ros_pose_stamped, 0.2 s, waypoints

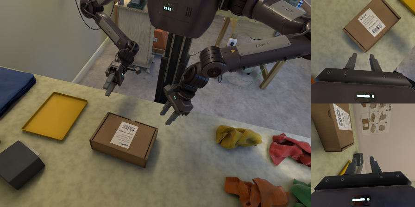R 406 -181 168, 98 5 -17, 17 1 98, 40. L 438 97 169, 26 -28 -93, -73 -69 0, 40. Base. Camera 897 148 741, -66 -15 -74, -34 93 12
right_pose: {position: {x: 0.4063, y: -0.1814, z: 0.1679}, orientation: {x: 0.527, y: 0.556, z: 0.467, w: 0.441}}
right_gripper: {position: 0.0401}
left_pose: {position: {x: 0.4377, y: 0.0969, z: 0.1689}, orientation: {x: 0.901, y: -0.389, z: 0.177, w: 0.077}}
left_gripper: {position: 0.0400}
base: {forward: 0.0000, left: 0.0000, turn_left: 0.000}

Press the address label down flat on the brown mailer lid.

right_pose: {position: {x: 0.4062, y: -0.1810, z: 0.1679}, orientation: {x: 0.527, y: 0.556, z: 0.467, w: 0.441}}
left_pose: {position: {x: 0.4305, y: 0.1190, z: 0.1761}, orientation: {x: 0.901, y: -0.389, z: 0.175, w: 0.076}}
